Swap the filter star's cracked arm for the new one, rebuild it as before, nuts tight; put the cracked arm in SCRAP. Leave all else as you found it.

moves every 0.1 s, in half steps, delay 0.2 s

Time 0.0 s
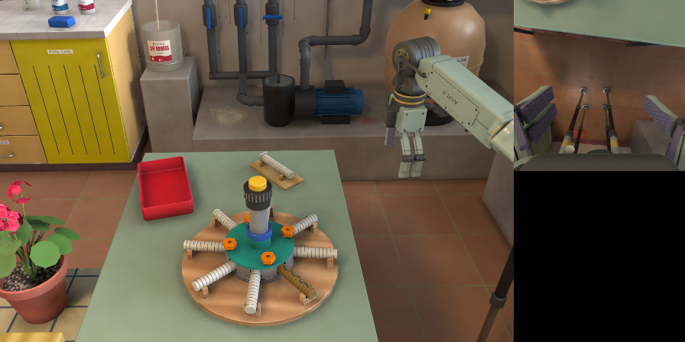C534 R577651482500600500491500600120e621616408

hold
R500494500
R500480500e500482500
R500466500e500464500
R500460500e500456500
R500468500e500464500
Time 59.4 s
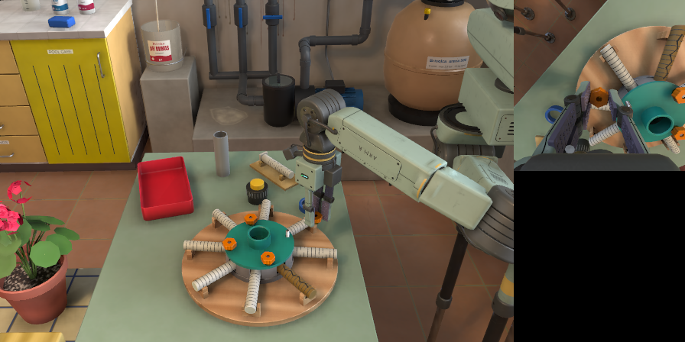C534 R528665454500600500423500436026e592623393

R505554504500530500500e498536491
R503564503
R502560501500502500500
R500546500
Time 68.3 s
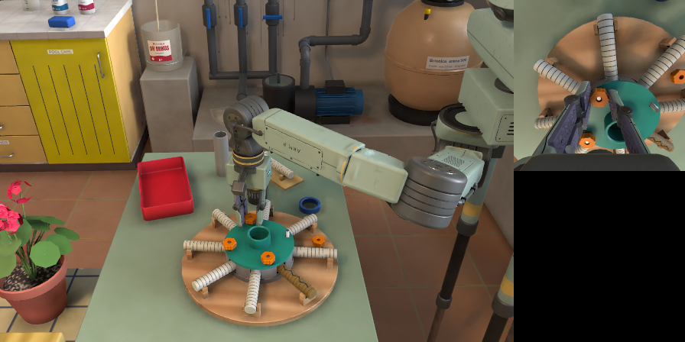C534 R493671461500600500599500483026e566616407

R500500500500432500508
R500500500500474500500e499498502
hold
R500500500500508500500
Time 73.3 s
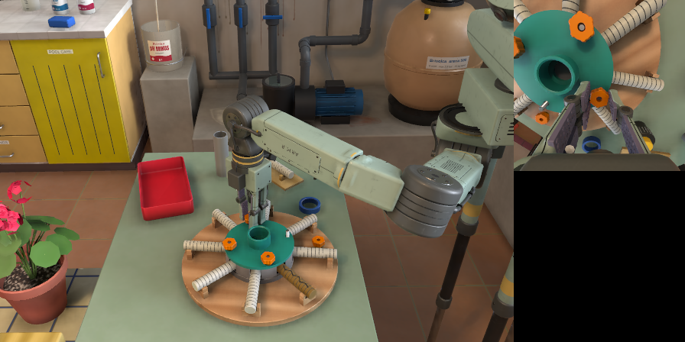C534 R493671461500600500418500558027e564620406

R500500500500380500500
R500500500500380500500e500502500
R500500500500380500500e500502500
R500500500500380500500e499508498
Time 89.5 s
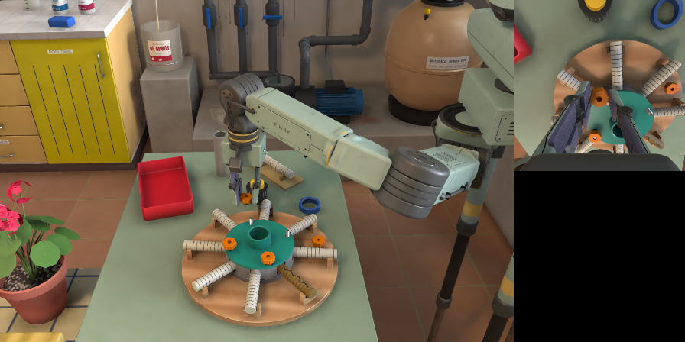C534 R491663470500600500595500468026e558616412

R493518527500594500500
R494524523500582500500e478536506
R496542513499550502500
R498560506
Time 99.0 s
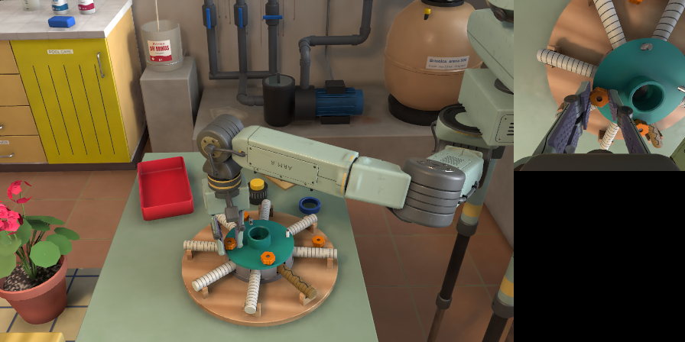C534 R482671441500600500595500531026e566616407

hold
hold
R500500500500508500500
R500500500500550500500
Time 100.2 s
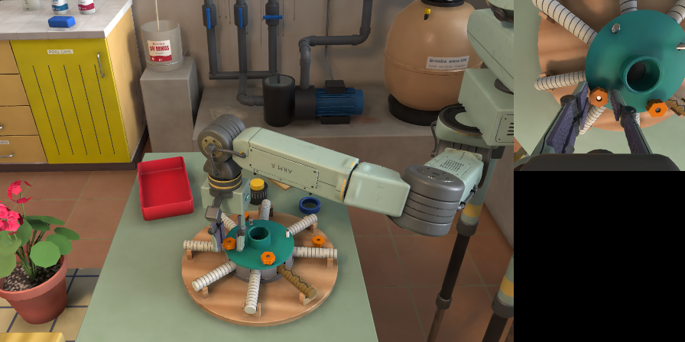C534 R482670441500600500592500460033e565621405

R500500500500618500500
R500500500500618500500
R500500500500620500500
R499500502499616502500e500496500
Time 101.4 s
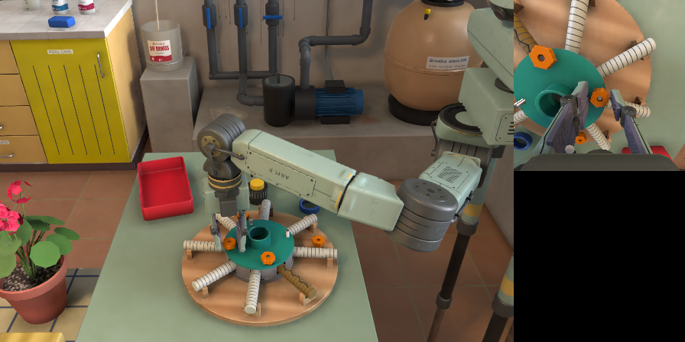C534 R482670441500600500400500496033e563627404

R500498500500618500500e500502500
R500500500500620500500
R500500500500618500500e502494501
R500500500500620500500
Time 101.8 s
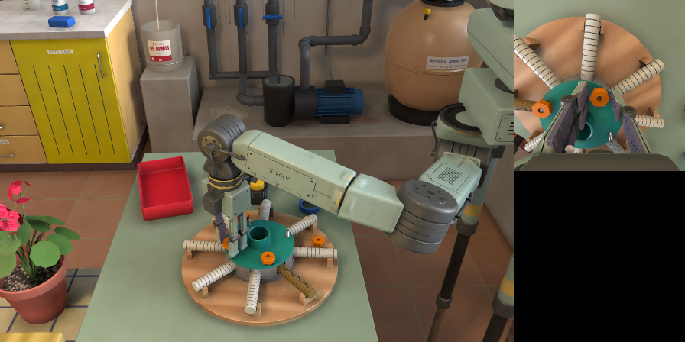C534 R482671441500600500436500577033e563627404

R500500500500610500490e496504501
R500502500500570500500
R500500500498524499500
hold
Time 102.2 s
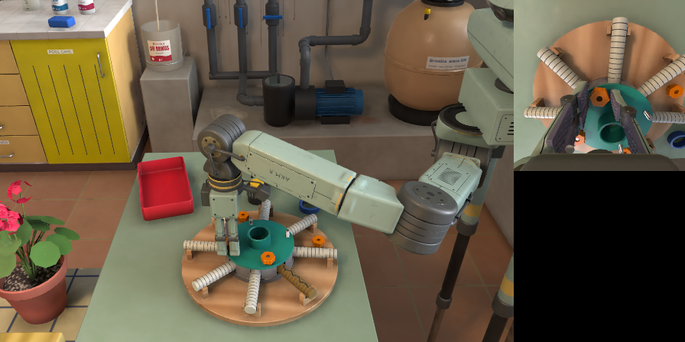C534 R482671441500600500517500598033e563628404

R500500500500500500500
hold
hold
hold
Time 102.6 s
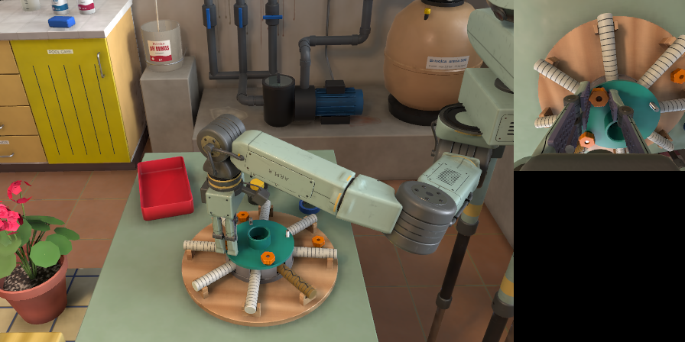C534 R482671441500600500528500596027e563628404

R500500500500500500496
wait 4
R500500500500450500500
R500500500500400500500
R501500498500384500500
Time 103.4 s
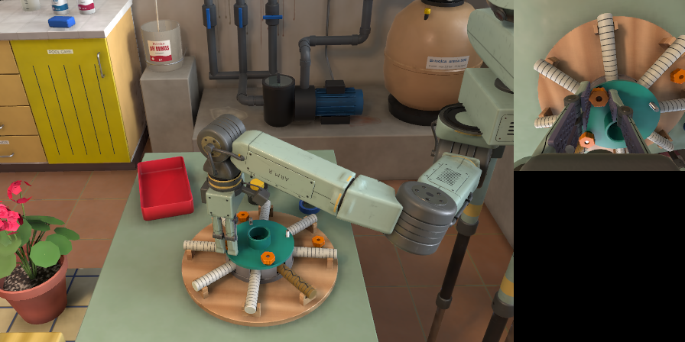C534 R482671441500600500523500597026e563628404

R501500498500380500500
R501500498500380500500
R501500498500380500500
R501500498500382500500
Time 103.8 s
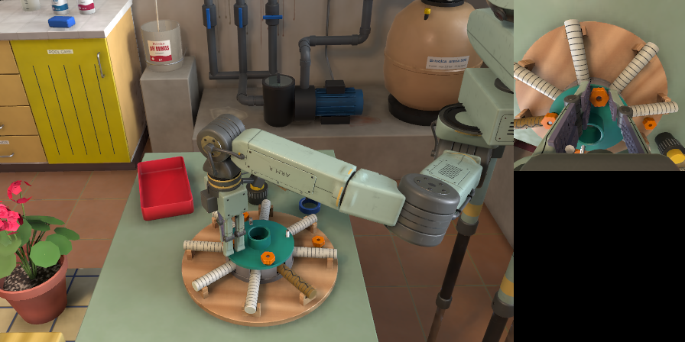C534 R482671441500600500440500580026e564624405

R501500498500380500500e511468507
R501500498500378500500
R501500498500382500500e506488502
R502500499500380500500e502500499
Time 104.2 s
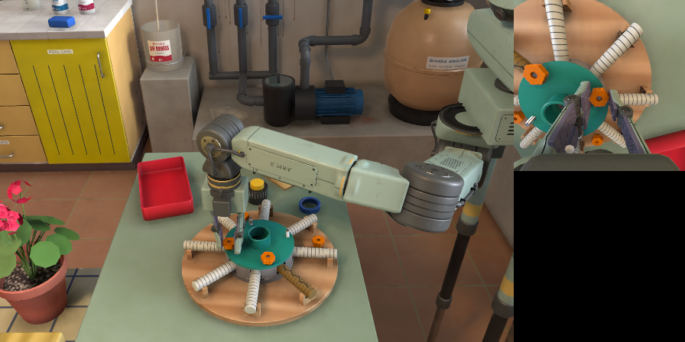C534 R482671441500600500400500503026e565619406

R502500499500378500500
R502500501500380500500e501502498
R502500501500382500500
R502500501500380500500e500500500
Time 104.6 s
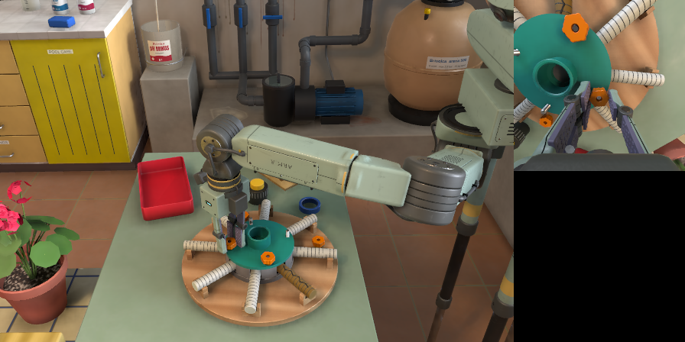C534 R482670441500600500436500423026e565616407

R502500501500378500500e501506498
R502500501500382500500
R502500501500382500500e498502499
R500500500500382500500e499506498
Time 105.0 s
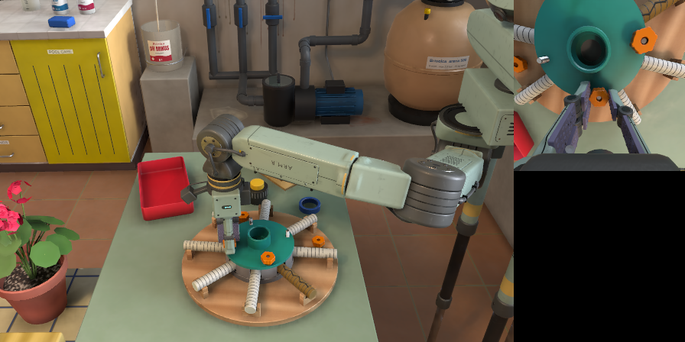C534 R482670441500600500521500402026e565617407

R500500500500382500500e499496502
R500500500500382500500e500502500
R500500500500382500500
R500500500500382500500e499506498
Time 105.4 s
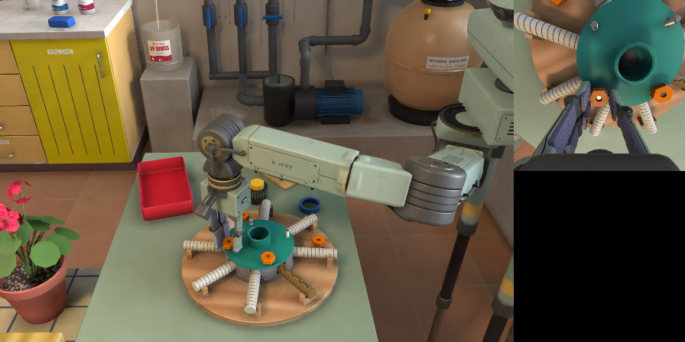C534 R482670441500600500589500455026e566616407

R500500500500382500500
R500500500500380500500e503488503
R500500500500386500510
R498500499500432500507
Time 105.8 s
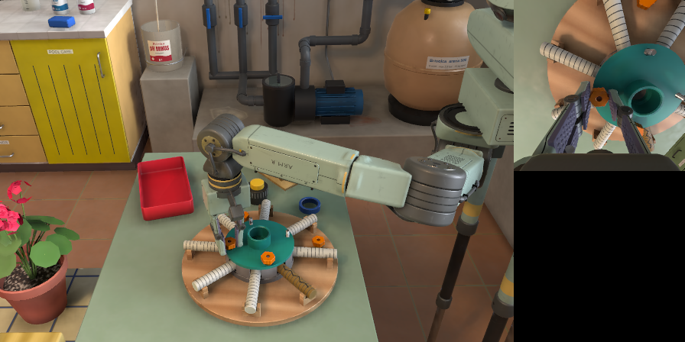C534 R482670441500600500591500542026e566616407

hold
hold
R500500500500508500500
R502500501500550500500
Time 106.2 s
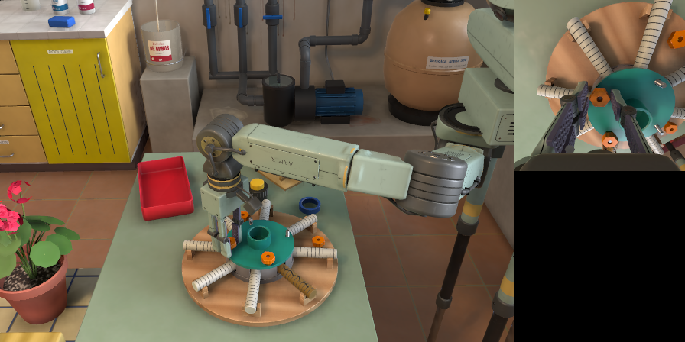C534 R482670441500600500566500575034e566613408

R500500500500594500500
R500500500500614500500
R500500500500618500500
R500500500500620500500
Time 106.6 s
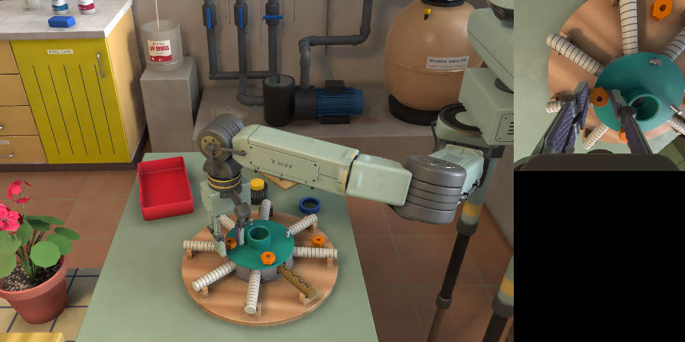C534 R482670441500600500593500537034e566615407

R500500500500618500500
R500500500500620500500
R500500500500620500500e493530494
R500500500500620500500
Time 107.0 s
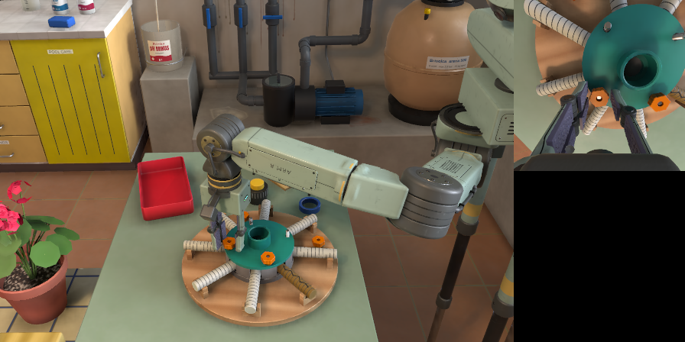C534 R482670441500600500587500450034e564621405

R500502500500620500500
R500500500500618500500
R499500502500620500500e500502500
R500500500500618500500e504490501
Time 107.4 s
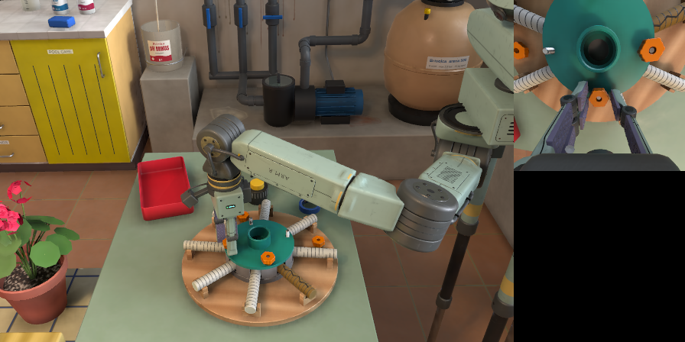C534 R482670441500600500515500401034e563626404

R500500500499618502500
R500500500500620500500
R500500500500620500500e499494502
R500500500500618500500
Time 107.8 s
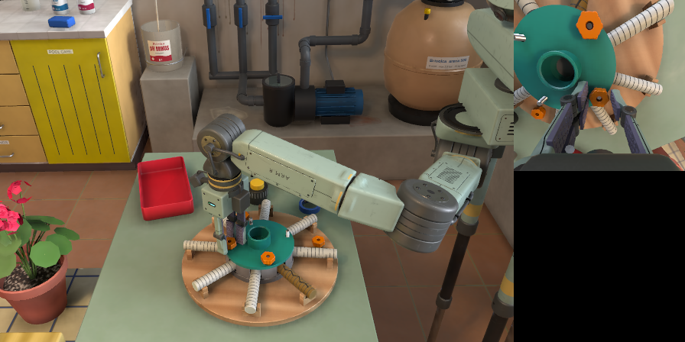C534 R482670441500600500432500427034e563627404

R502500501500618500500
R500502500500618500500e498506499
R498500499500620500500e504488501
R500498500500618500500
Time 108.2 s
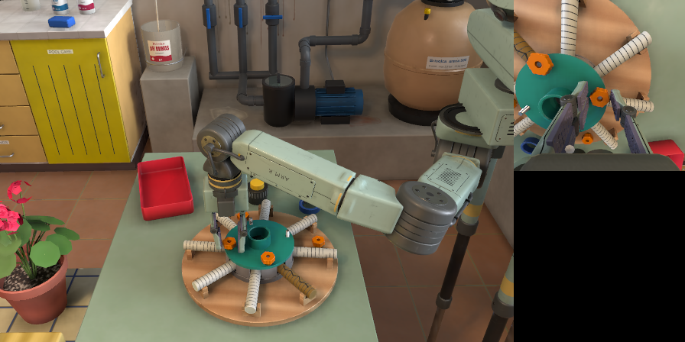C534 R482670441500600500400500509034e563628404

R500500500500618500500
R500502500500618500500e500500500
R500500500500620500500e506484502
R500498500500620500500
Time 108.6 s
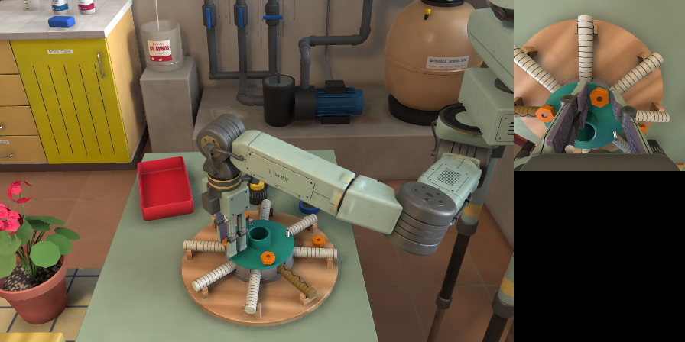C534 R482670441500600500444500583034e563628404

R500500500500612500490
R500502500500568500500
hold
hold
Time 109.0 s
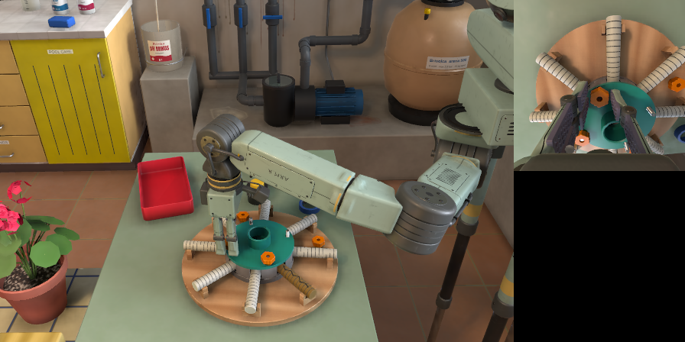C534 R482670441500600500523500597032e563628404

hold
hold
R500498500500500500496
hold
hold
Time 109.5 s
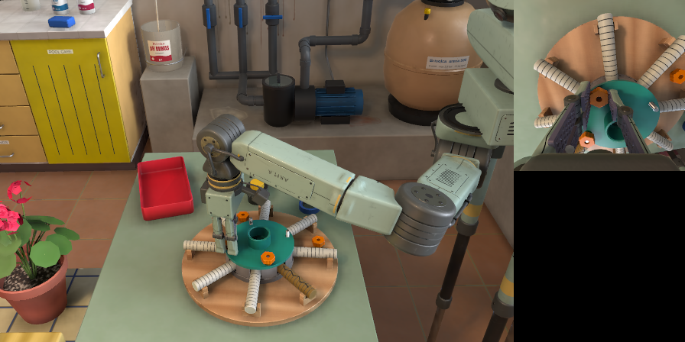C534 R482670441500600500528500596027e562628404

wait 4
R501496498
hold
hold
R501496498499450502500
R501496498500400500500
R501496498500380500500
R500496500500380500500
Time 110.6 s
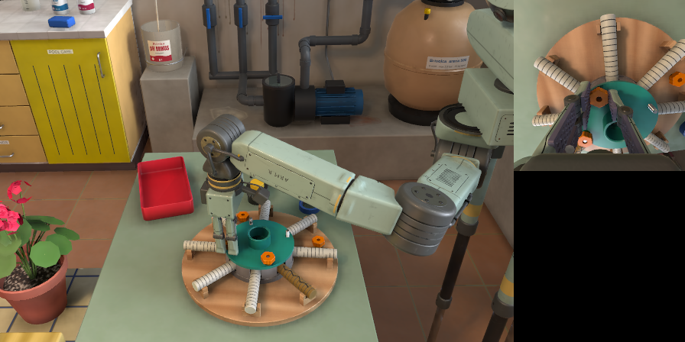C534 R482670441500600500514500599026e563628404

R500496500500380500500
R501496498500380500500
R501496498500382500500
R501496498500382500500e508466508
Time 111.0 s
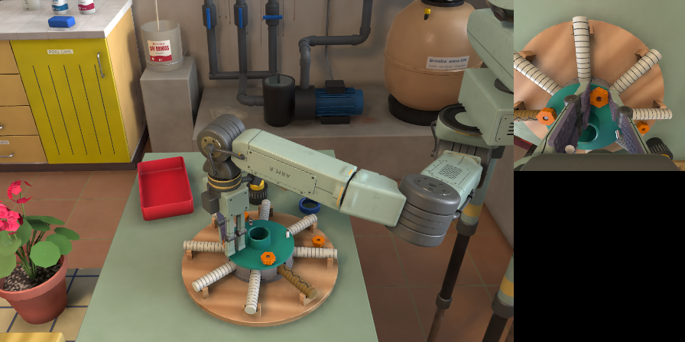C534 R482670441500600500431500572026e564624405

R500496500500380500500
R502496501500382500500e504476507
R502496501500382500500e500498500
R502496501500380500500
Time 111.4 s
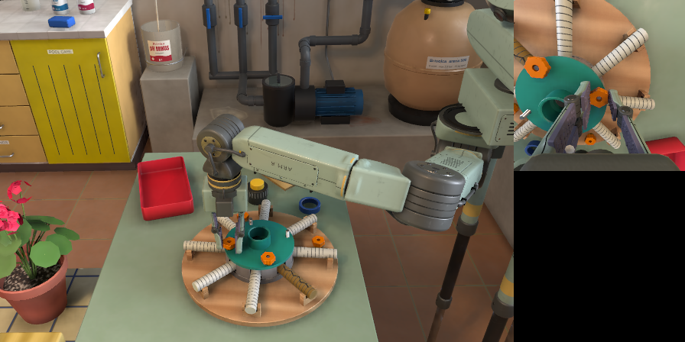C534 R482670441500600500400500491026e565617406

R502496501500382500500e500502500
R502496501500382500500e498504499
R500496500500382500500
R499496502500382500500e500502500
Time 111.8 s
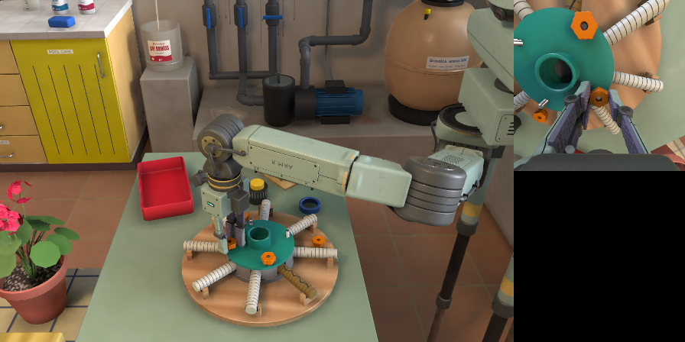C534 R482670441500600500445500416026e566617406

R499496502500380500500
R499496502502380501500e501502498
R500496500499380502500e501502498
R500496500500382500500
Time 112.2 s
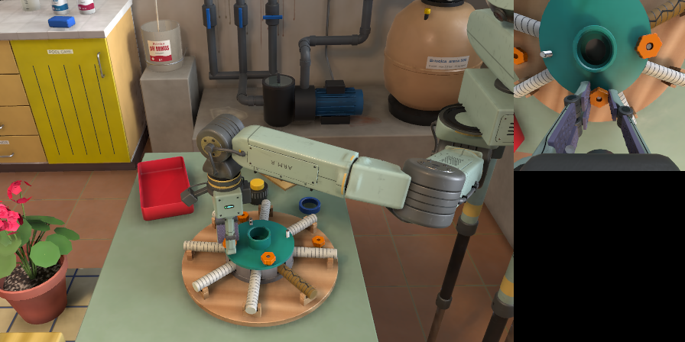C534 R482670441500600500531500405026e565616407

R499496502500382500500e500502500
R499496502500378500500
R500496500500382500500e500498500
R500496500499382502500e501504498
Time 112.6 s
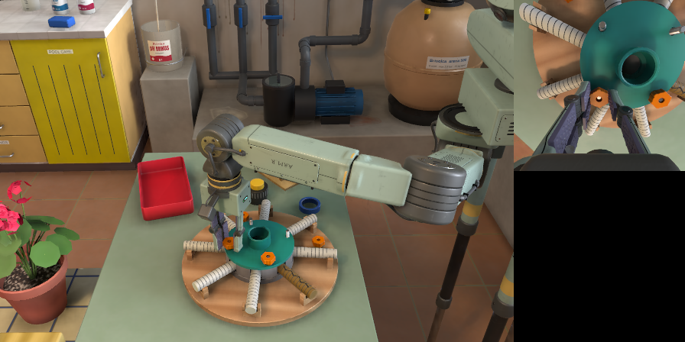C534 R482670441500600500594500465026e565616407

R500496500500382500500
R500496500500388500510
R500496500499430502507
R500496500500474500500
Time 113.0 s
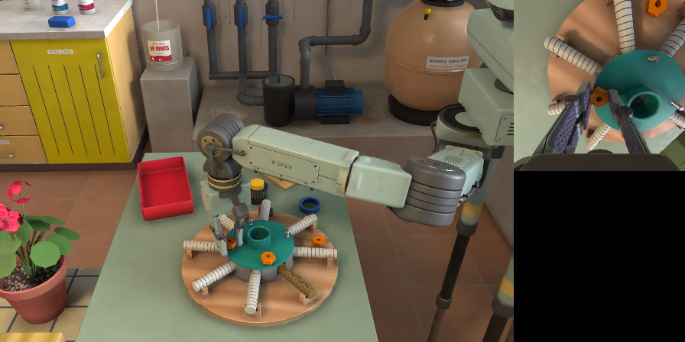C534 R482670441500600500586500551026e566616407

hold
R500502500500508500500
R500502500500550500500
R500500500500596500500
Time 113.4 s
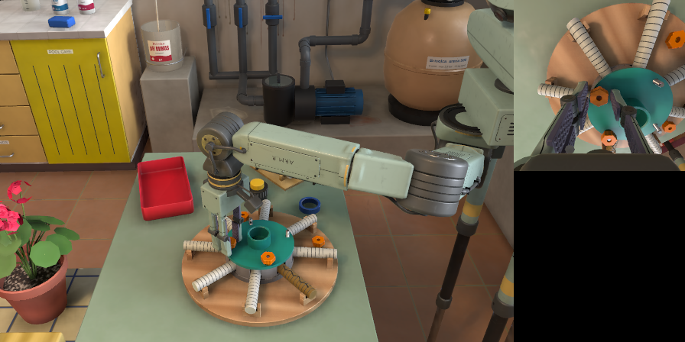C534 R482670441500600500566500575034e566613408

R500502500500616500500e493534488
R500500500500618500500
R500500500500618500500
R500500500500618500500
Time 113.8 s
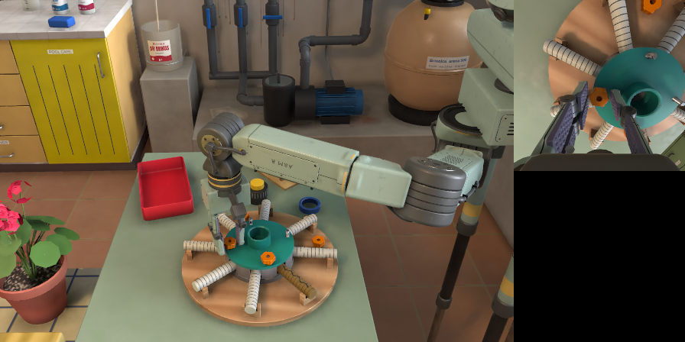C534 R482670441500600500597500525034e565618406

R500500500500620500500
R500500500500622500500
R500500500499620502500
R500500500500620500500
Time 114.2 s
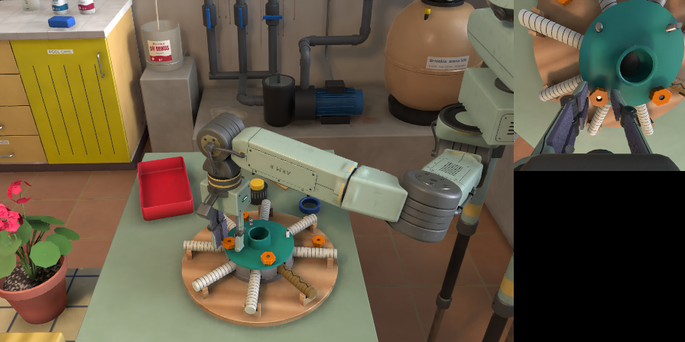C534 R482670441500600500580500441034e564623405

R500500500498618499500
R500500500500620500500e499496502
R500500500500620500500
R501500498500618500500
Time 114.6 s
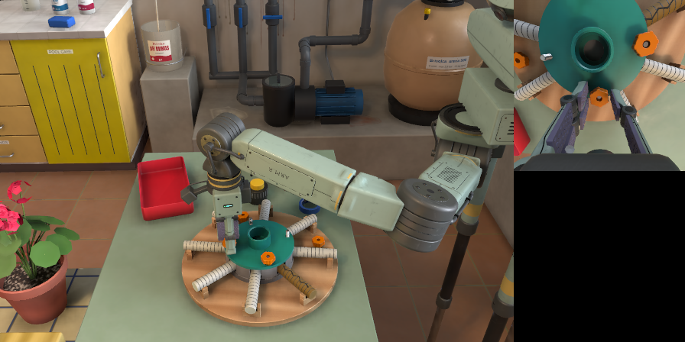C534 R482670441500600500504500400034e563627404

R500502500500618500500e498504499
R500500500500618500500e504488501
R500498500500618500500
R500500500500618500500
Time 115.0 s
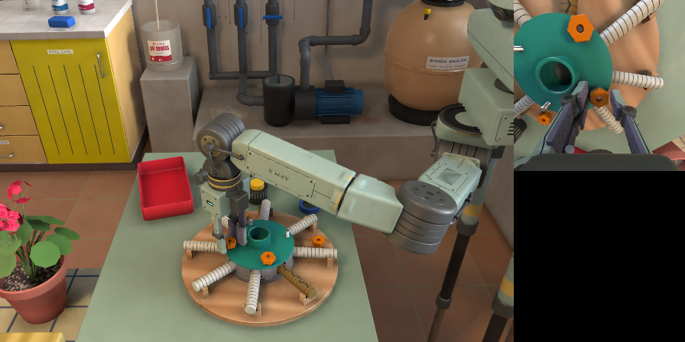C534 R482670441500600500424500435034e563627404

R500502500500620500500e502500499
R500500500500620500500e504488501
R500498500500620500500
R499500502500620500500
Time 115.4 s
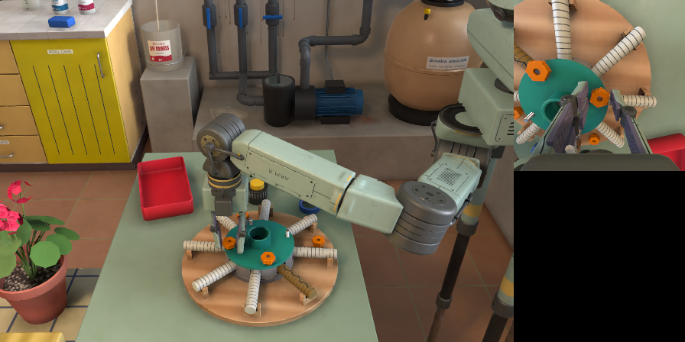C534 R482670441500600500402500519034e563627404

R500502500500620500500e502494501
R500500500500618500500
R500498500500618500500
R500500500500610500488
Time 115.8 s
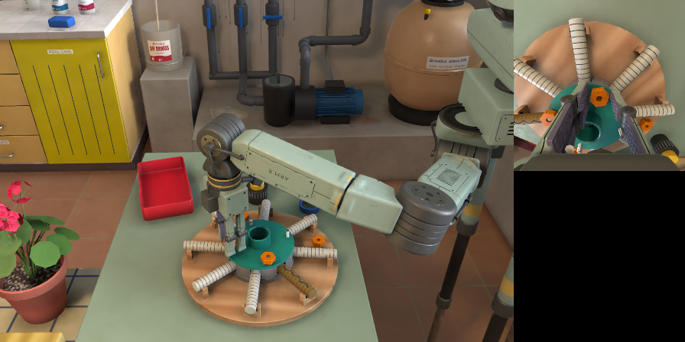C534 R482670441500600500455500589034e563627404

R500500500500568500500
R500500500
R500500500500504500500
hold
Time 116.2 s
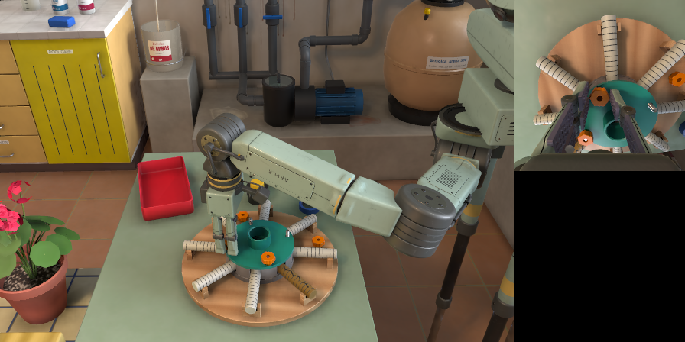C534 R482670441500600500526500597029e562629404

hold
R500500500500498500493
hold
hold
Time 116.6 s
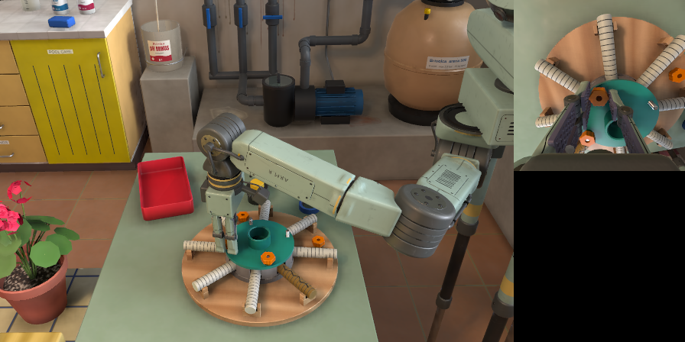C534 R482670441500600500528500596026e562629404

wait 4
R500502500
hold
hold
R498502499500452500500
R498502499500402500500e508476502
R501502498500382500500
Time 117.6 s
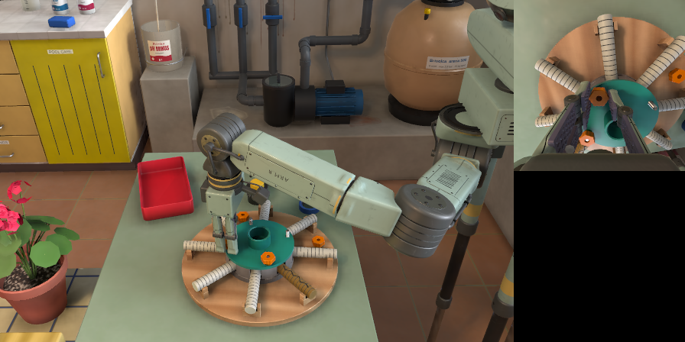C534 R482670441500600500527500596026e562629404

R501502498500378500500
R501502498500380500500
R501500498500382500500
R501500498500380500500
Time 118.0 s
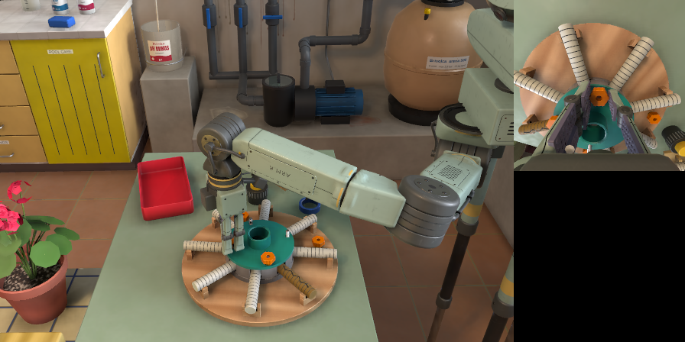C534 R482670441500600500449500586026e564624405

R501500498500380500500
R501500498500380500500
R501500498500380500500
R501500498500380500500e501492502
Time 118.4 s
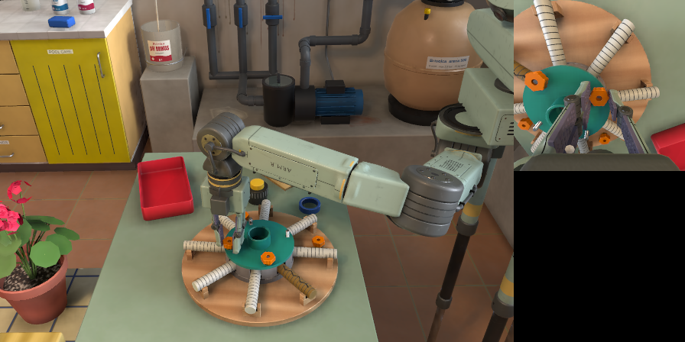C534 R482670441500600500401500515026e565619406

R502500499500380500500e500500500
R502500499500380500500
R502500501500382500500e501502498
R502500501500382500500
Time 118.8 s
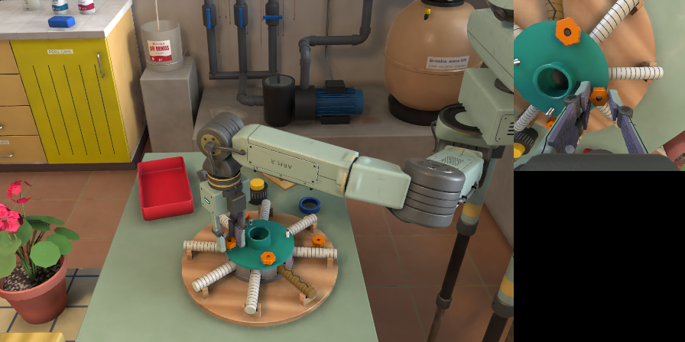C534 R482670441500600500428500431026e565617407

R502500501500382500500e501504498
R502498501500380500500e501504498
R500498500500382500500
R500498500500382500500e502502499
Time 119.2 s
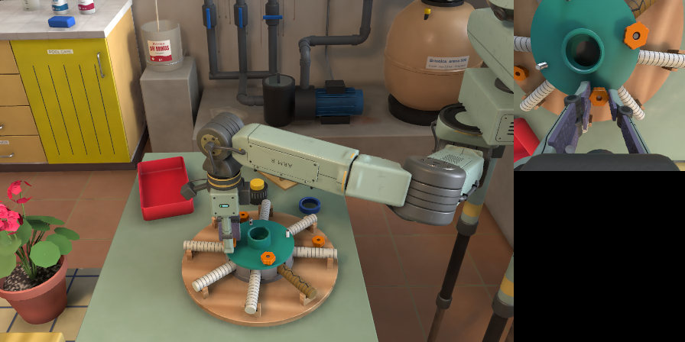C534 R482670441500600500510500400026e565616407

R500498500500380500500
R500498500500384500500e502498501
R500498500499380502500e501504498
R500498500500378500500
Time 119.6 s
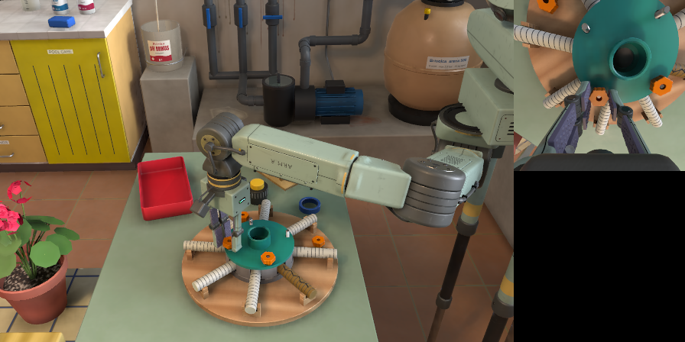C534 R482670441500600500583500445026e565616407

R500500500500382500500e500500500
R500500500500384500500e499506498
R500500500500390500500
R500500500500430500500
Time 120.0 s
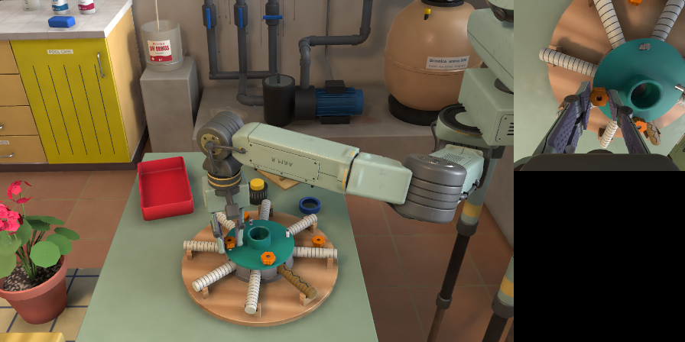C534 R482669441500600500595500531026e566616407

hold
hold
R500500500500500500500
hold
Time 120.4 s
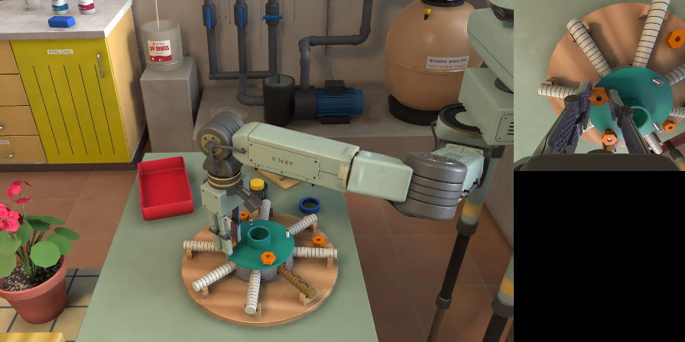C534 R482669441500600500566500575026e566614407

hold
R500502500
R500502500500500500510
R500502500500500500507
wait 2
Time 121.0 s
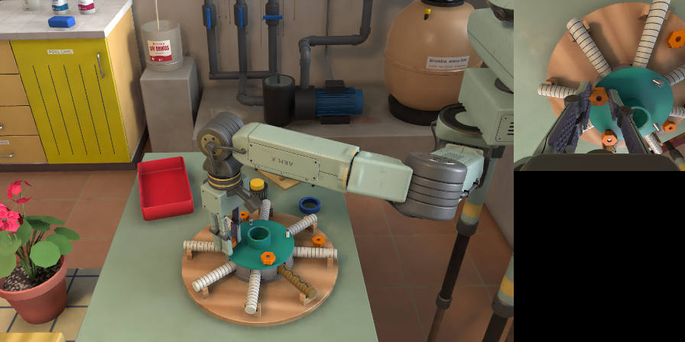C534 R482670441500600500566500575027e566614407

R500500500500508500500
R500500500500550500500
R500500500500594500500
R500502500500616500500
